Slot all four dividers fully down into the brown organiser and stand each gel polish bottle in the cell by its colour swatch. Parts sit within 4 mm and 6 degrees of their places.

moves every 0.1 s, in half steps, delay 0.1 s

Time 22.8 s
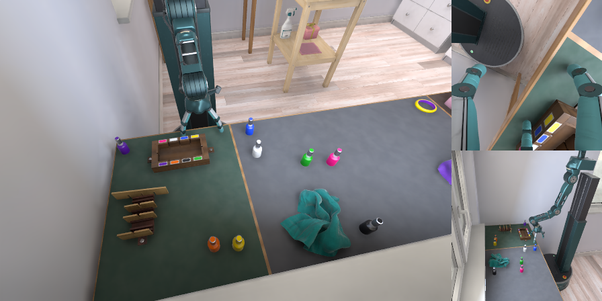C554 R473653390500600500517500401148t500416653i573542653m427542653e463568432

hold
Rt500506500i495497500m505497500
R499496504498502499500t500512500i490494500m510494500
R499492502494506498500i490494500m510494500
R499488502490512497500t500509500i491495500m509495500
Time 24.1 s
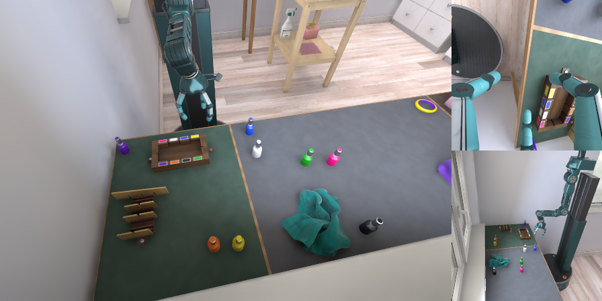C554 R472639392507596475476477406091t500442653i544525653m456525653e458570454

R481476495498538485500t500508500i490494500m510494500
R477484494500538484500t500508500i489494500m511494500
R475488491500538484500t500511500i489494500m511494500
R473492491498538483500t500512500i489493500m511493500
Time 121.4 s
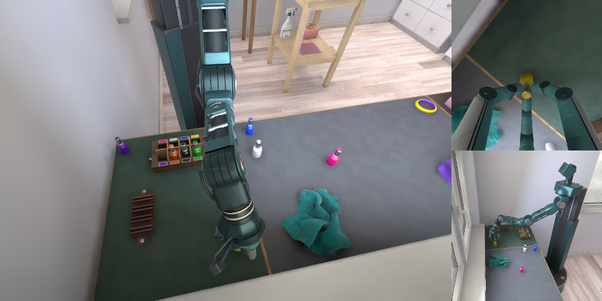C554 R506639280500600500452500587018t500483652i515509653m485509652e493585361

Rt500504500i496497500m504498500
Rt500501500i498499499m501499499
Rt500510495i486492492m513492492
Rt500520488i475485481m525486482
Rt500526483i468482473m532482474
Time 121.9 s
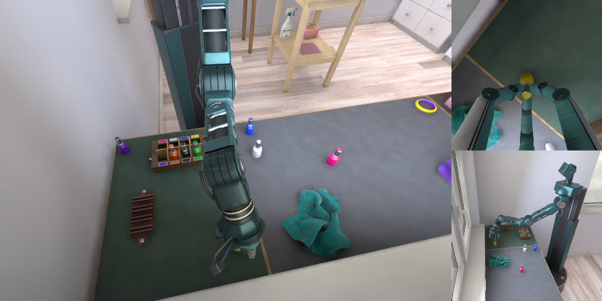C554 R506639280500600500452500587013t500485653i512507653m487508652e493586361

Ri469482474
R500492500i470483475
R500482500t500524485e500482500
R500468498e500466500
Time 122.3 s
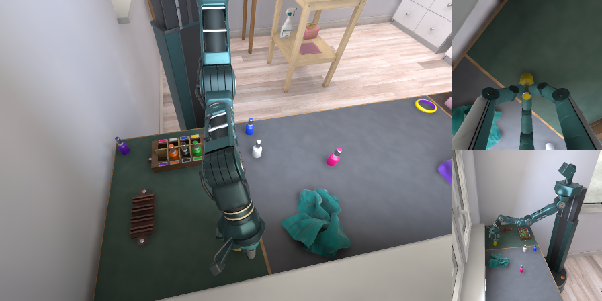C554 R506639280500600500452500587010t500487651i511506651m488507651e493586361

R500456500e500456500
R500448500e500456500
R500444500e500456500
R500452500e500458500
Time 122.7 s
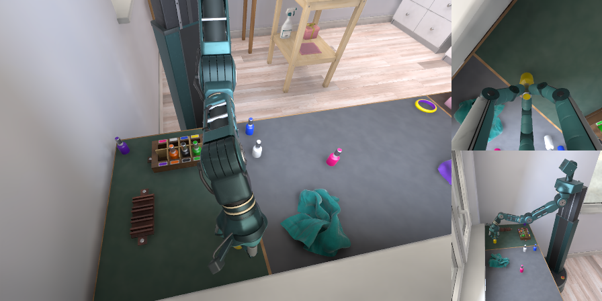C554 R506630280500600500452500587010t500487651i511506651m488507651e493578361

R500458502e500458500
R500458500e500456500
R500456500e500456500
R500458500e500458500
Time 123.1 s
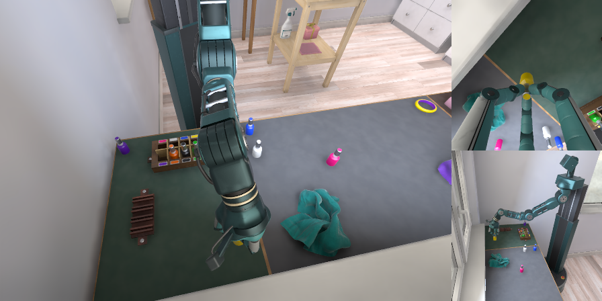C554 R506621280500600500452500587010t500487651i511506651m488507651e493569361

R500458502e500458500
R500458500e500456500
R500456500e500456500
R500458500e500458500
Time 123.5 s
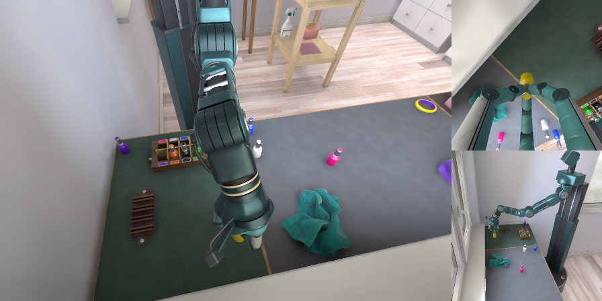C554 R506612280500600500452500587010t500487651i511506651m488507651e493560361

R500458500e500458500
R500458500e500458500
R500458500e500458500
R500460502e500458500
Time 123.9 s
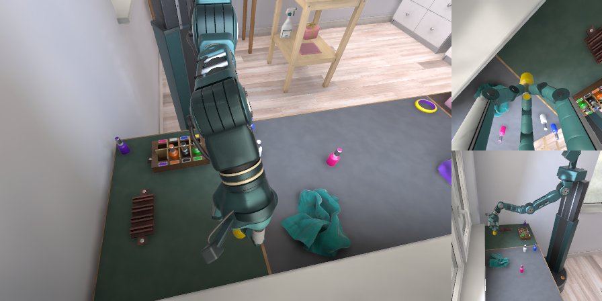C554 R506604279500600500452500587010t500487651i511506651m488507651e493552361

R500466502e500458502
R500478500e500468502
hold
hold
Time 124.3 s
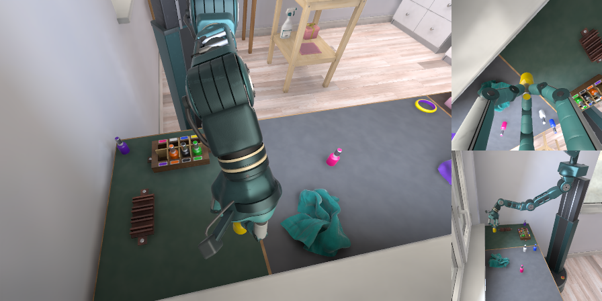C554 R506597280500600500451500587010t500487651i511506651m488507651e493543361

hold
hold
hold
R500498504
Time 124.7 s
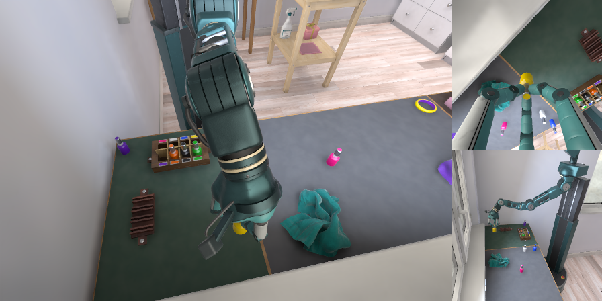C554 R506597279500600500452500587010t500487651i511506651m488507651e493543361

R498500508
R491504522500498500500
R485508537500494500500
R476512557500492500500
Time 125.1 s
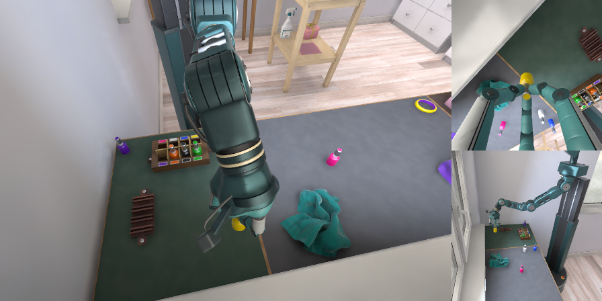C554 R505597282500600500451500587010t500487651i511506651m488507651e492546363

R467516575500490500500
R461520593502486500500i470484476
R458522603502486500500
R456524604502486500500
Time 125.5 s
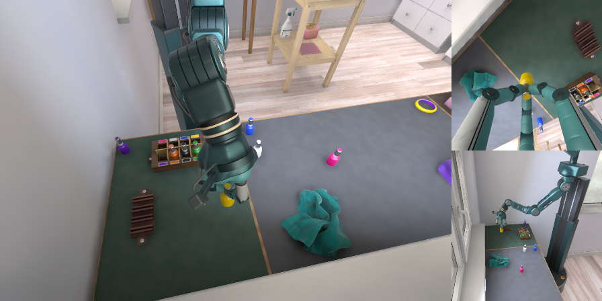C554 R498601298500600499444500583010t500487651i511506651m488507651e489559375

R456524604502484500500
R454524604502484500500
R454524606502484500500
R456524606502486500500i470484476
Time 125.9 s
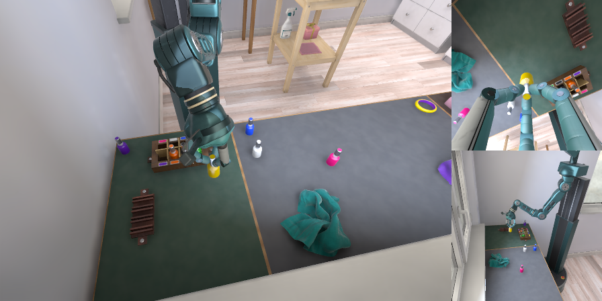C554 R489606320500600499435500576010t500487651i511506651m488507651e485571393

R456524604502486500500i470484476
R456524604502484500500i470484476
R456524602502484500500i470484476
R456524600502486500500i470484476
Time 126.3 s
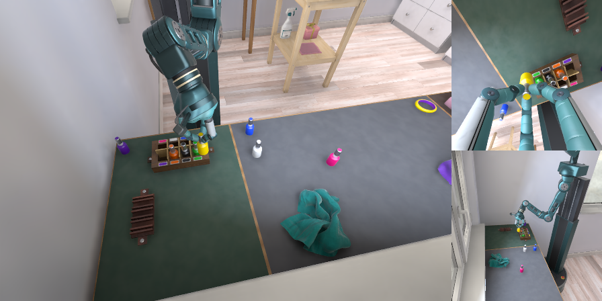C554 R480611342500600499427500569010t500487651i511506651m488507651e483577411

R461522593500488500500i470484476
R467522579500488500500i470484476
R474524561502490502500i470484476
R483532539i470484476
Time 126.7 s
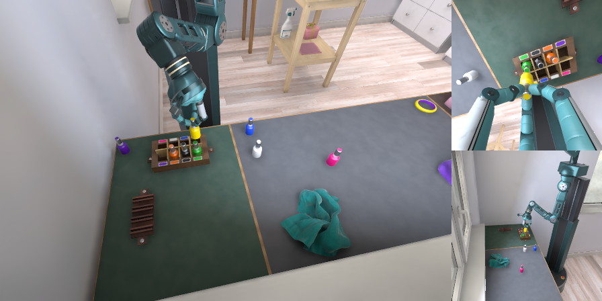C554 R472615359500600499422501562010t500487651i511506651m488507651e486579426

R491542522502498500500i470484476
R496540508i470484476
R498532502i470484476
R500518500i470484476
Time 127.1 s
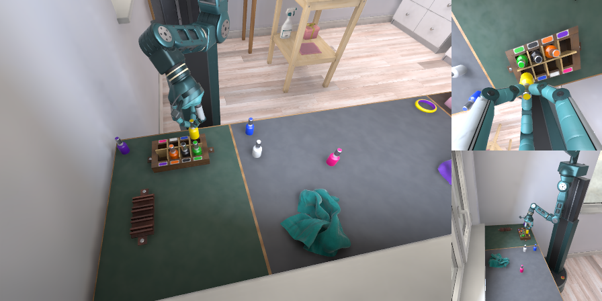C554 R471623363500600500420500561010t500487651i511506651m488507651e488580431

R500508500i470484476
Ri470484476
Ri470484476
Ri470484476
Ri470485476
Ri470485476
Ri469485476
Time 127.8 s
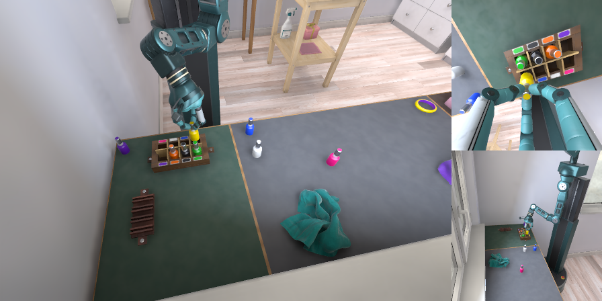C554 R470625363500600500421500561010t500487651i511506651m488507651e488580431

Ri469485476
R500500500i469485476
R500504500i470485476
R500510500i469485476
R500518500i469485476
R500526500i469485476
R500532500i469485476
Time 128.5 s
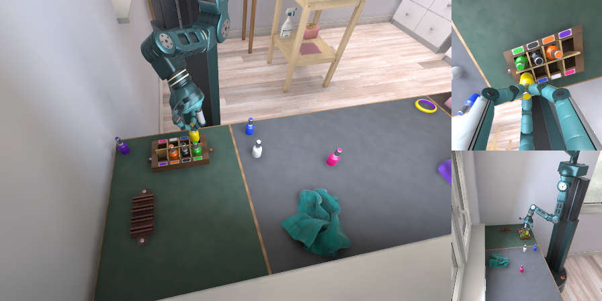C554 R470627363500600500421500561010t500487651i511506651m488507651e488580431

R500532500i469485476
R500532500i469485476
R500530500i469485476
R500526500t499518489i476488484m524486483
